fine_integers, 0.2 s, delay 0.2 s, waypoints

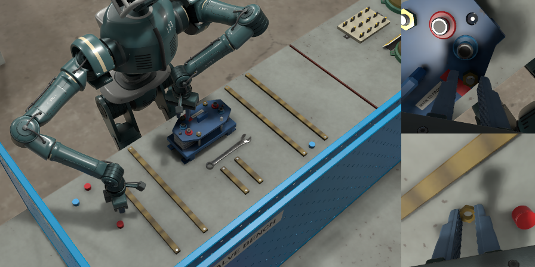R 368 -375 831, 0 0 -100, 92 -40 0, 17. L 265 -6 955, 0 0 -100, -85 -53 0, 25. Base. Camera 1197 -698 2364, -47 39 -80, 64 77 0
36849,-37508,83066,26228,17264,6,1689,26508,-551,95505,-27448,15227,20,2485,0,0,0

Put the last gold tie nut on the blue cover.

36864,-37516,83140,26258,17207,28,45,26500,-509,95171,-31343,1749,32,2485,-30,0,0
